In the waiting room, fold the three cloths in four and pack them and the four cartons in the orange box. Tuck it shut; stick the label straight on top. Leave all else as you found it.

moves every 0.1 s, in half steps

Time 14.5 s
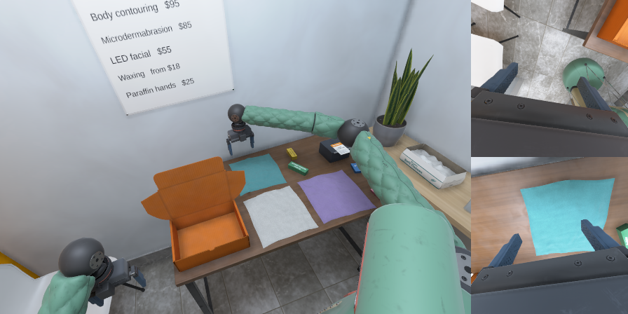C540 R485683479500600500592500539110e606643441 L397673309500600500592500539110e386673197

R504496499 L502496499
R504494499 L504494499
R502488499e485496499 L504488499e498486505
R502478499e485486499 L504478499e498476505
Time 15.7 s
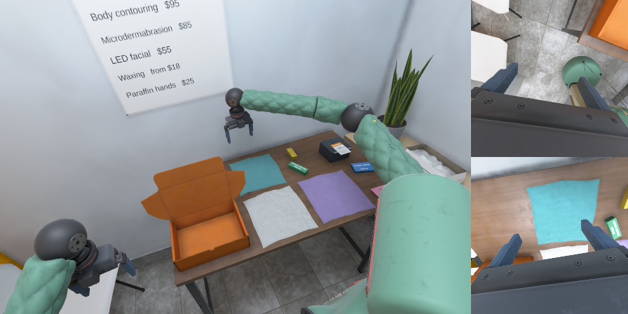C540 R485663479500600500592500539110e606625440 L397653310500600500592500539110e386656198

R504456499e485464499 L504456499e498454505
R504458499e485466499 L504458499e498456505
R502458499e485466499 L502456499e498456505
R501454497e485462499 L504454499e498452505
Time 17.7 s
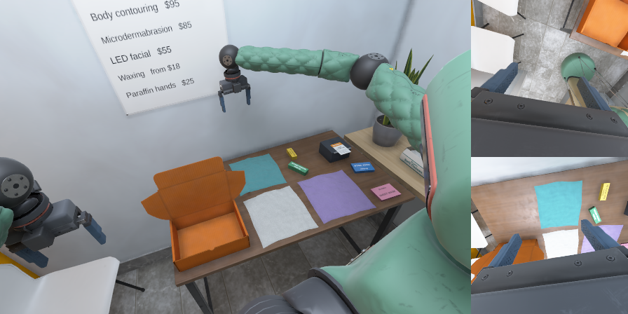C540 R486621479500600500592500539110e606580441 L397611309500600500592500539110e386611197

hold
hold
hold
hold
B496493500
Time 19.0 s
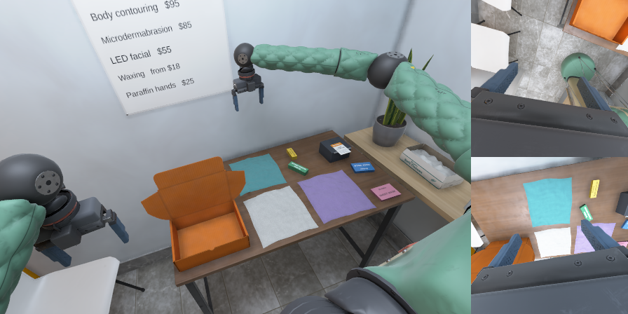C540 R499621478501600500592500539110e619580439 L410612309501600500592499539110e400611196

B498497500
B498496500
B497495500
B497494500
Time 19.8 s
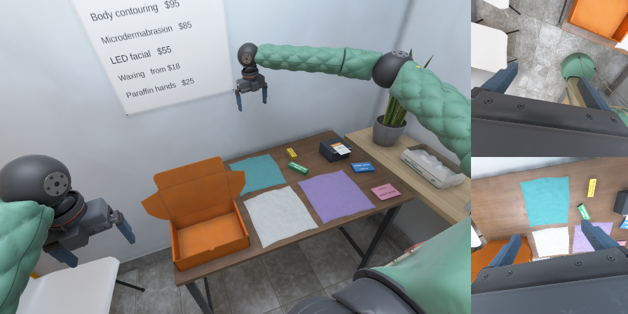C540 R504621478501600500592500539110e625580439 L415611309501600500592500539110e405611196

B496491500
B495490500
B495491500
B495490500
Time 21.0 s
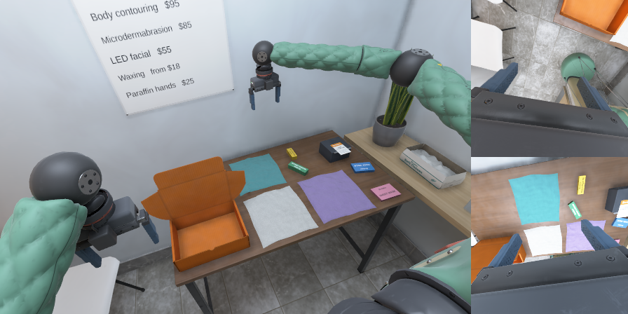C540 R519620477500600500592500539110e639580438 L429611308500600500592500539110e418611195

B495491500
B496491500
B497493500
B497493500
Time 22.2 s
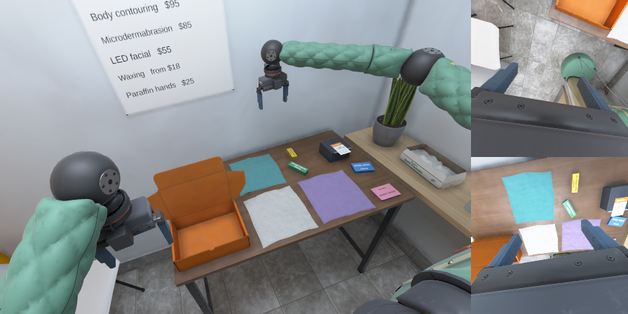C540 R526621476500600500592500539110e647580438 L437611307500600500592500539110e426611195

hold
hold
hold
hold
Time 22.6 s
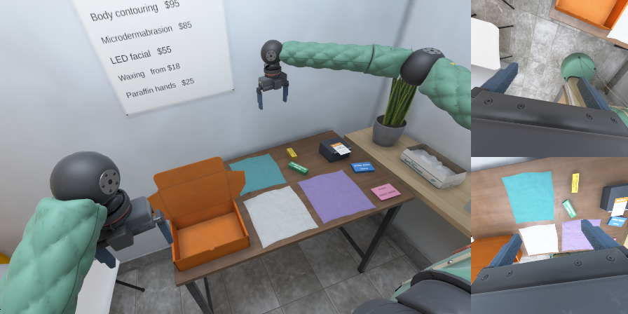C540 R526620476500600500592500539110e647580438 L437611307500600500592500539110e426611195

hold
hold
hold
hold
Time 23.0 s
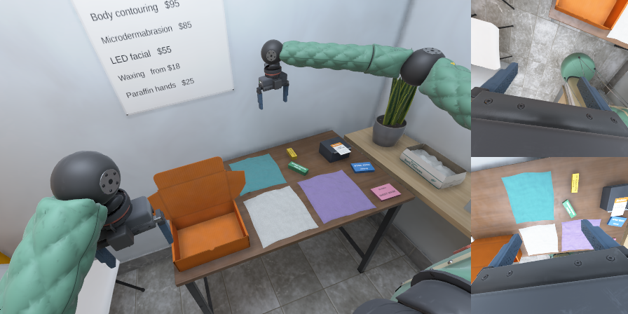C540 R527620476500600500592500539110e647580438 L437611307500600500592500539110e426611195

hold
hold
hold
hold
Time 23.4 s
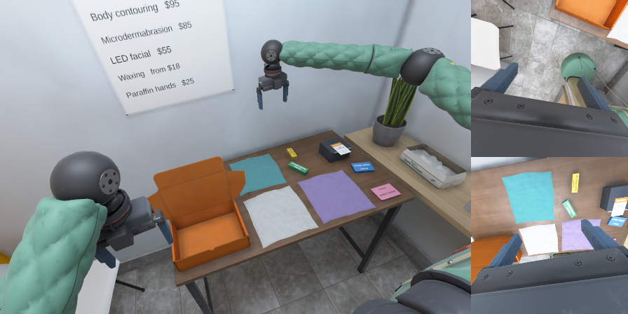C540 R526620476500600500592500539110e647580438 L437611307500600500592500539110e426611195

hold
hold
hold
hold
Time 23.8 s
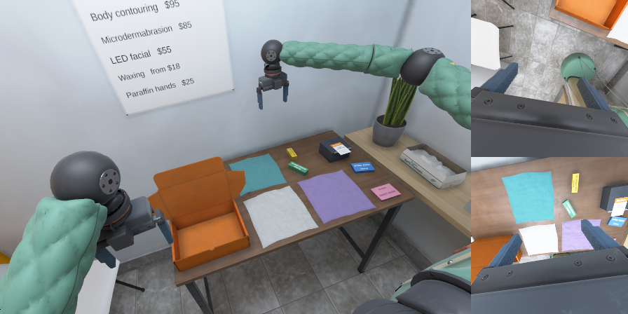C540 R526620476500600500592500539110e647580438 L437611307500600500592500539110e426611195

hold
R504494499 L504494499
R504484499e483494500 L504484499e496482506
R504470499e483478500 L504468499e496466506
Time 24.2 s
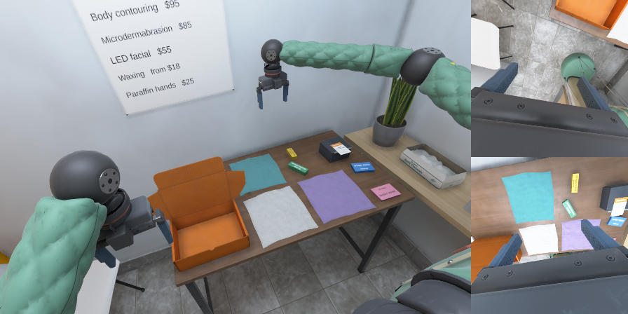C540 R526620476500600500592500539110e647579438 L437610307500600500592500539110e426610195

R503454497e482462498 L504454499e498450507
R503444497e480458498 L503444497e494448508
R504440499e480456498 L504440499e493446511
R504442499e480456498 L504442499e493444511
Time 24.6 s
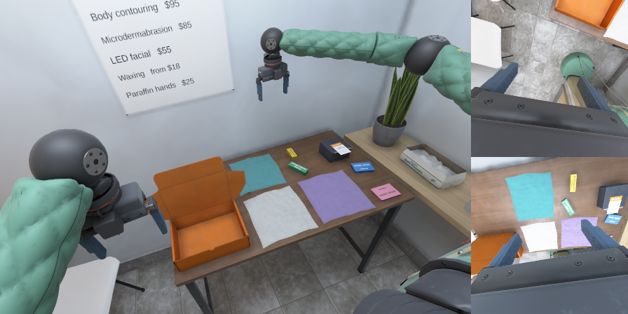C540 R527609476500600500592500539110e647569438 L437599307500600500592500539110e426601195

R504454499e480462498 L504454499e496450506
R502462499e480468498 L504460499e496456506
R502464499e481470500 L504462499e496458506
R504458499e481466500 L504458499e496454506
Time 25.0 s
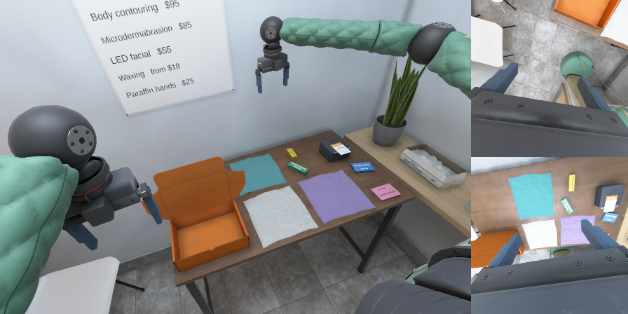C540 R526601476500600500592500539110e647561437 L437591307500600500592500539110e426593195

R505460496e483466500 L504460499e498452505
R505472496e483474500 L504472499e499460503
hold
hold
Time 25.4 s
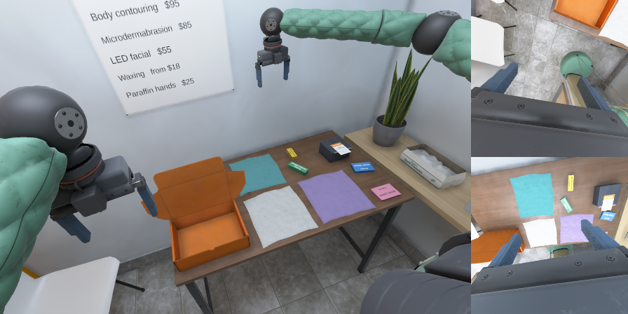C540 R527595476500600500592500539110e647555438 L437586307500600500592500539110e426586194

R502498499
hold
hold
R506496498
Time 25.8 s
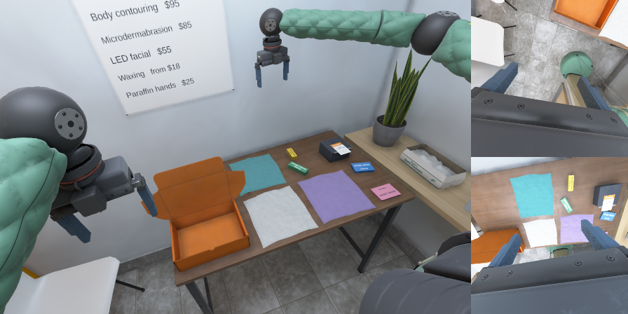C540 R526596476500600500592500539110e647555438 L437586308500600500592500539110e426586195

hold
hold
L503498497
L501502497
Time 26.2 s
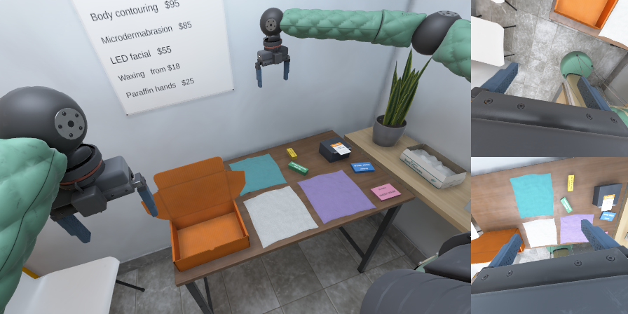C540 R527595476500600500592500539110e647555438 L437586307500600500592500539110e426586194

L501504497501500497500
L501504497
L503504497
L503504497e496506508
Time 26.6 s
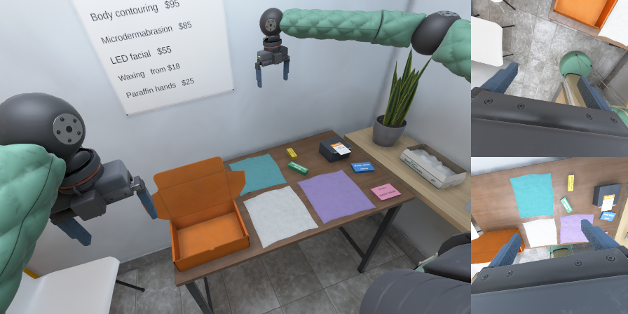C540 R526596476500600500592500539110e647555438 L437588307501600500592499539110e427587193

L502506499501502497500e496510508
L502510499e498506507
L501512497501502496500e499504504
L501512497e499508503
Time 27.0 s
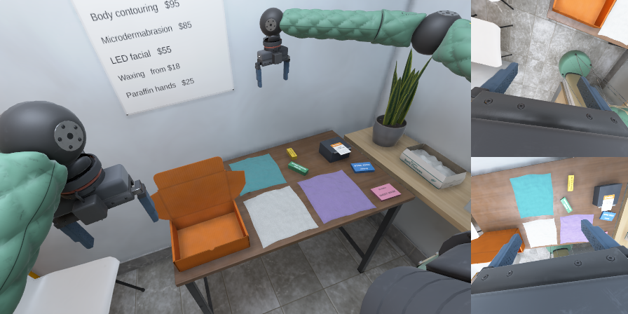C540 R526595476500600500592500539110e647555438 L436590307504600501593496538110e427590193

L501514497501500496500e499512503
L502514499503500497500e500512506
L502518499502502495500e501516502
L502518499502502495500e500514506
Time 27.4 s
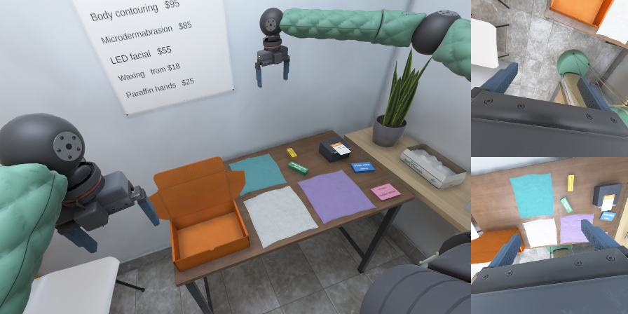C540 R526595476500600500592500539110e647555438 L436594307507600502593493537110e428595193

L503520501502502495500e499518504
L503520503502504495500e499516504
L505524502502504495500e500518506
L506524504502504495500e500520506
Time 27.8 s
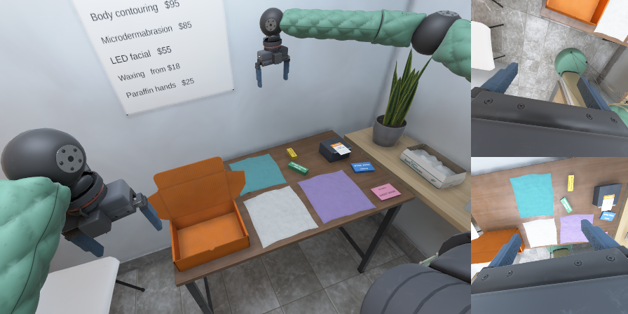C540 R526595476500600500592500539110e647555438 L436599308511599503593489535110e429600193

L506528506504504492500e500524513
L508528510504504492500e499524511
L510530509504504492500e500524513
L510528511504506494500e499522515
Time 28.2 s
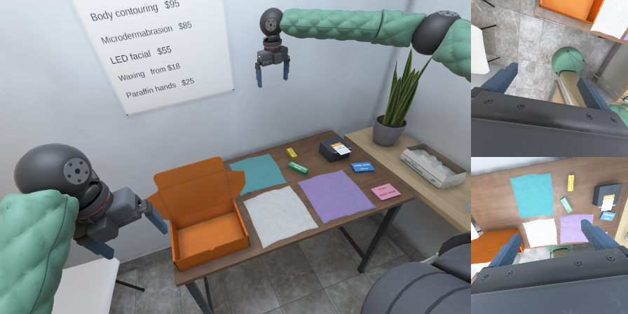C540 R526595476500600500592500539110e647555438 L437606310516599505593483532110e430607194

L512530515504506494500e499528515
L514532516504506492500e498530520
L517532519506508492500e499530522
L518532521506508492500e498528524
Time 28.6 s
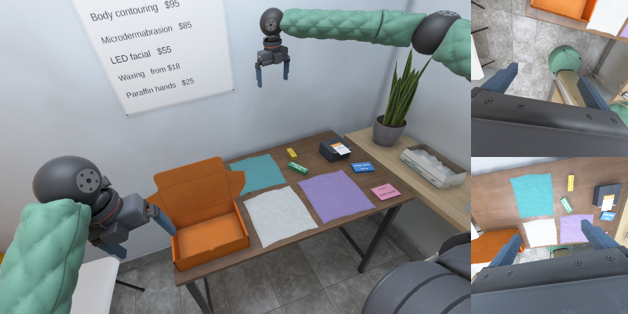C540 R526596476500600500592500539110e647555438 L439613313522597507594477527110e431615196

L519532525506508492500e497530527
L522532528506508492500e497530528
L525532529506510492500e497532528
L528530533506512492500e495532535
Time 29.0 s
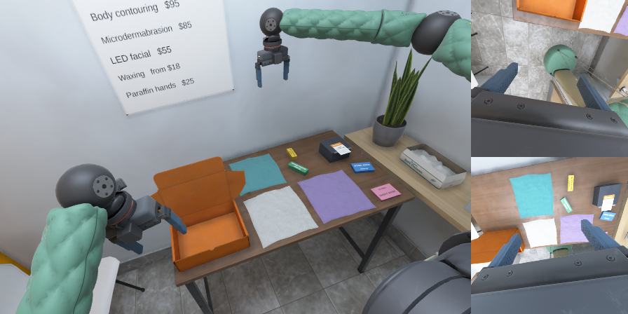C540 R526595476500600500592500539110e647555438 L443621319528596509594471520110e432624201

L530532536506512492500e494534538
L532530538506512494500e495530540
L535528541508512493500e496532544
L538526544508514493500e496532548
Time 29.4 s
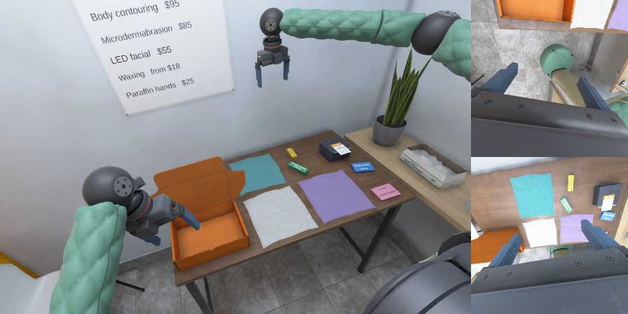C540 R526595476500600500592500539110e647555438 L449628328534593510593465510110e432632209

L541524545508514493500e495532553
L544524548506516494500e494532557
L547522549506516494500e496532561
L549518551508516493500e496530563
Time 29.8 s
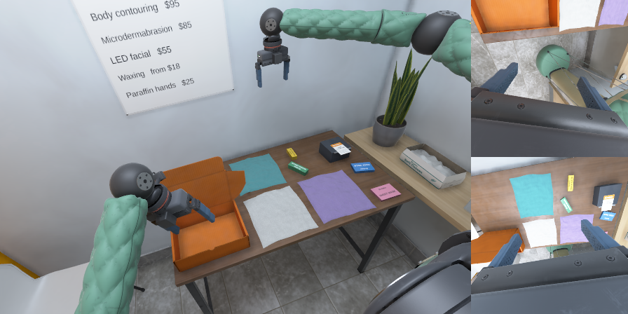C540 R526595476500600500592500539110e647555438 L457633338540591510592460498110e432639219

L552516552508518493500e497532565
L554514551507518495500e495530572
L556512552507518495500e496526573
L559510554507518495500e496524575
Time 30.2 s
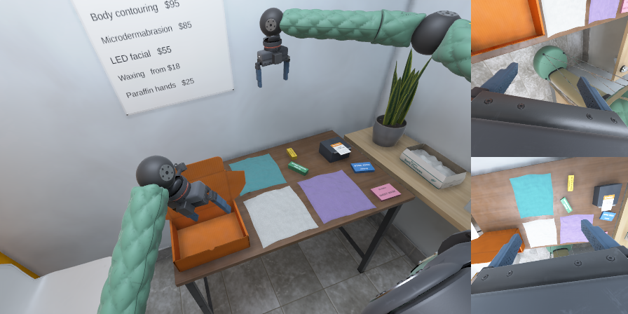C540 R526596476500600500592500539110e647555438 L467637347544589509589457486110e432644232

L561506553509520497500e499522577
L563506552508520497500e500522580
L564504552508520497500e501518582
L564502552508520499500e501514582
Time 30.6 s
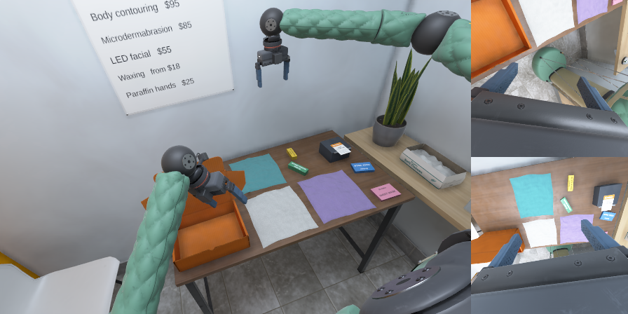C540 R526596476500600500592500539110e647555438 L481639360548588506585456470110e431647246

L568500550508520499500e502510584
L568498550506520500500e502508584
L568498549507520502500e502504586
L568498549507520502500e505502587
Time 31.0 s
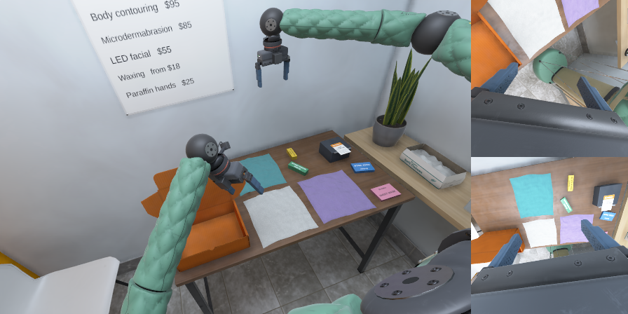C540 R526596476500600500592500539110e647554438 L494640371548588503579458455110e431648262

L570498548507520502500e505500587
L570496548508520504500e504494585
L570494543508520504500e506490585
L569494542508520504500e510488583
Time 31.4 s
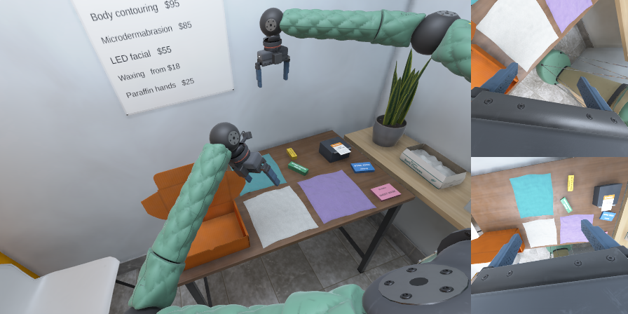C540 R526596476500600500592500539110e647554438 L509640381546589500572462442110e432646279

L568494538506518506500e510486583
L566494537506518506500e510482583
L565494535507518508500e512478583
L564496531507520508500e510474577
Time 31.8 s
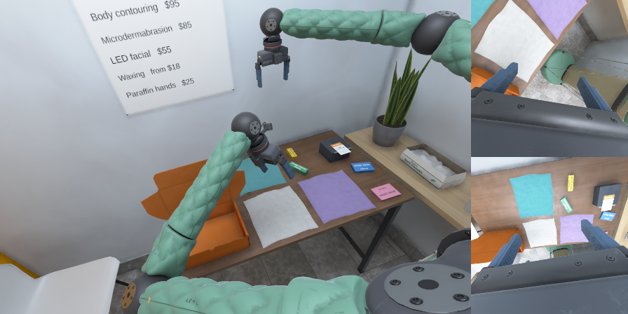C540 R527596476500600500592500539110e647555438 L522639388542591498565468431110e434642295

L563496529507518508500e511470575
L558496527505518509500e512470572
L555496523505518509500e513468569
L553496520505516509500e512466566
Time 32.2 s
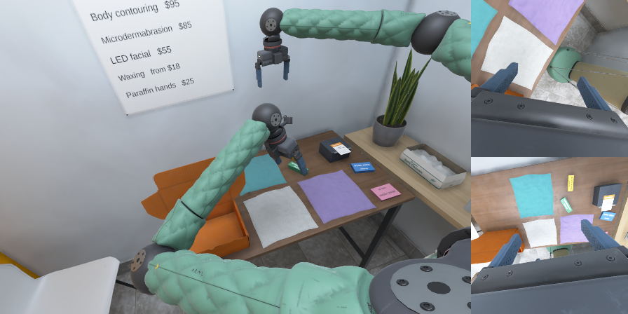C540 R527595476500600500592500539110e647554438 L534639394536593496557475422110e436635310

L551498518506516511500e511464562
L548498517504516511500e513462561
L543500515504514511500e513462557
L541500513504514511500e515462554
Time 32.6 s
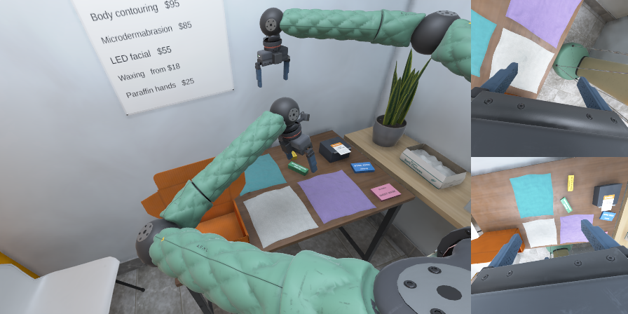C540 R526595476500600500592500539110e647554438 L543640398528596496550482415110e438627322

L538500512504514511500e513462550
L536500513504514511500e515462550
L531502510504512511500e513464544
L529502509503512509500e514466540
